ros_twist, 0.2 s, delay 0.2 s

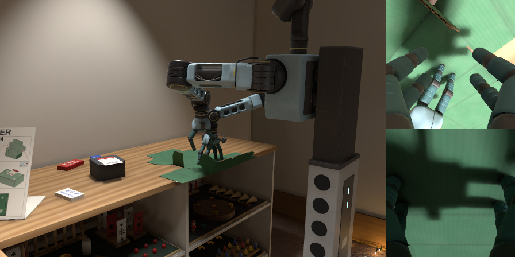R 493 -31 775, 0 0 -100, -1 100 0, 112, tips 19 -66 131, 19 66 131, -19 66 131, -19 -65 131. L 445 95 871, 0 0 -100, 70 71 0, 50, tips 19 33 131, 19 -34 131, -19 -33 131, -19 33 131. Base. Camera -527 1220 1230, 66 -73 -18, -74 -67 0

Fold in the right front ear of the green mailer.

right_twist: {linear: {x: -0.055, y: -0.093, z: 0.118}, angular: {x: 0.00, y: 0.00, z: 0.28}}
right_gripper: {position: 0.081}
right_thumb: {thumb_x: -0.001, thumb_y: 0.035, thumb_z: -0.004}
right_index: {index_x: 0.000, index_y: -0.026, index_z: -0.002}
right_middle: {middle_x: 0.000, middle_y: -0.025, middle_z: -0.002}
right_ring: {ring_x: 0.000, ring_y: 0.026, ring_z: -0.002}
left_twist: {linear: {x: -0.020, y: -0.030, z: -0.018}, angular: {x: 0.04, y: -0.01, z: 0.58}}
left_gripper: {position: 0.051}
left_thumb: {thumb_x: 0.000, thumb_y: 0.000, thumb_z: 0.000}
left_index: {index_x: 0.000, index_y: 0.000, index_z: 0.000}
left_middle: {middle_x: 0.000, middle_y: 0.000, middle_z: 0.000}
left_ring: {ring_x: 0.000, ring_y: 0.000, ring_z: 0.000}
cmd_vel: {linear: {x: 0.000, y: 0.000}, angular: {z: 0.00}}
